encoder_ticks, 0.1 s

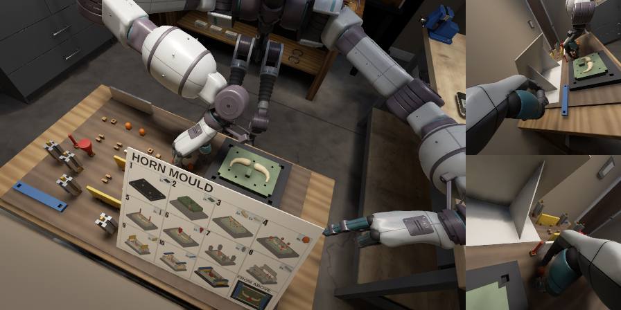R joints 142 35 -112 110 -111 100 -49, 753 -158 841, 1 -4 -100, 53 -85 4, 17, tips 22 32 153, 23 84 155, 8 55 93. L joints 119 40 -61 55 110 -85 -60, 929 302 954, 3 -14 -99, -26 95 -14, 0, tips 44 -96 117, 40 -136 150, 8 -50 80. Torso joints 271. Base. Camera 1135 -41 1494, -57 1 -82, -16 98 13
3665,2441,778,3297,780,3190,1489,17,22,32,153,23,84,155,8,55,93,3403,2502,1359,2672,3305,1083,1368,0,44,-96,117,40,-136,150,8,-50,80,271,0,0,2048

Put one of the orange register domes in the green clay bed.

3665,2441,778,3297,780,3190,1490,16,22,33,153,23,81,155,8,55,93,3403,2502,1359,2671,3305,1083,1368,0,44,-95,117,40,-135,150,8,-50,80,271,0,0,2048
